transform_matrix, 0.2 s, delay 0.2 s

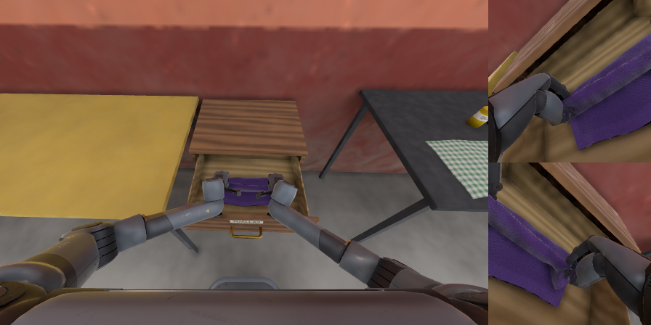R 537 -129 73, 5 -2 -100, 100 -2 5, 1, tips 17 43 121, 25 59 124, 6 61 124, -13 55 121. L 554 89 67, 5 0 -100, -100 2 -5, 0, tips 16 -43 121, 25 -59 125, 6 -59 125, -13 -53 121. Base. Head 0 53. Camera 125 0 823, 61 0 -80, 0 -100 0
right matrix: 0.019 0.999 0.049 0.537 1.000 -0.018 -0.018 -0.129 -0.017 0.049 -0.999 0.073; gripper: 0.001; thumb: 0.017 0.043 0.121; index: 0.025 0.059 0.124; middle: 0.006 0.061 0.124; ring: -0.013 0.055 0.121
left matrix: -0.022 -0.999 0.047 0.554 -1.000 0.022 -0.004 0.089 0.003 -0.047 -0.999 0.067; gripper: 0.000; thumb: 0.016 -0.043 0.121; index: 0.025 -0.059 0.125; middle: 0.006 -0.059 0.125; ring: -0.013 -0.053 0.121
base: 0.000 0.000 0.000
head: -0.001 0.920

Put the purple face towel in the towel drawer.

right matrix: 0.019 1.000 0.022 0.526 1.000 -0.019 -0.018 -0.129 -0.017 0.022 -1.000 0.064; gripper: 0.000; thumb: 0.021 0.063 0.111; index: 0.024 0.044 0.118; middle: 0.006 0.052 0.120
left matrix: -0.024 -0.999 0.021 0.544 -1.000 0.024 -0.004 0.090 0.003 -0.021 -1.000 0.060; thumb: 0.021 -0.066 0.110; index: 0.024 -0.043 0.118; middle: 0.006 -0.050 0.121
